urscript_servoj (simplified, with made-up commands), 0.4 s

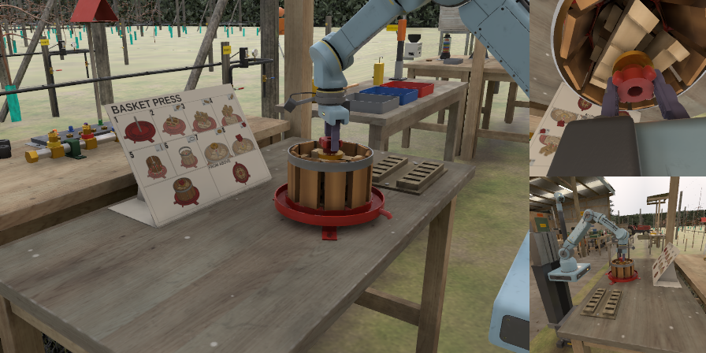R joints -9 38 -22 90 -2 65 100, 613 -50 972, 0 -1 -100, -71 71 0, 40. Torso joints 507. Base. Camera 93 908 1256, 56 -76 -32, -81 -59 -1
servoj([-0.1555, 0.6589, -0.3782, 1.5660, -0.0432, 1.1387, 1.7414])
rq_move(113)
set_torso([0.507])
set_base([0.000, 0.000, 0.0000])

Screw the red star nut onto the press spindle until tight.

servoj([-0.3059, 0.6795, -0.6198, 1.6288, 0.1238, 1.1496, 2.4619])
rq_move(147)
set_base([0.000, 0.000, 0.0001])
